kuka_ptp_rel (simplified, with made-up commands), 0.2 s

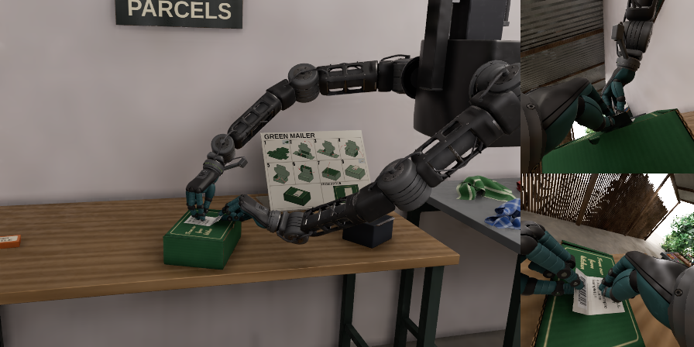R joints 87 26 -131 56 -11 19 117, 703 -179 97, 6 14 -99, 76 63 14, 0, tips 15 45 123, 24 51 126, 6 52 124, -10 42 60. L joints 44 -6 -90 41 99 55 -30, 643 -152 106, 82 -42 -40, -44 0 -90, 0, tips 15 -39 125, 17 -52 125, 6 -45 63, -10 -43 56. Torso joints 410. Base. Camera 885 1236 597, -24 -94 -25, -97 24 3

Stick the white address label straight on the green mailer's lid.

R: PTP_REL {A1 0.16, A2 -0.11, A3 -0.29, A4 0.13, A5 -0.02, A6 -0.12, A7 0.25}
R: SET_thumb({thumb_x 0.1, thumb_y 1.1, thumb_z 0.0})
R: SET_middle({middle_x 0.0, middle_y -0.5, middle_z -1.0})
R: SET_ring({ring_x 0.0, ring_y 0.5, ring_z -1.5})
L: PTP_REL {A1 -0.15, A2 1.30, A3 0.52, A4 2.66, A5 0.48, A6 -0.04, A7 -1.69}
L: GRIP(1.8)
L: SET_thumb({thumb_x -0.5, thumb_y 5.7, thumb_z -0.1})
L: SET_index({index_x -1.1, index_y -5.8, index_z -0.1})
L: SET_middle({middle_x 0.0, middle_y 0.0, middle_z 1.0})
L: SET_ring({ring_x 0.0, ring_y 0.5, ring_z 2.0})
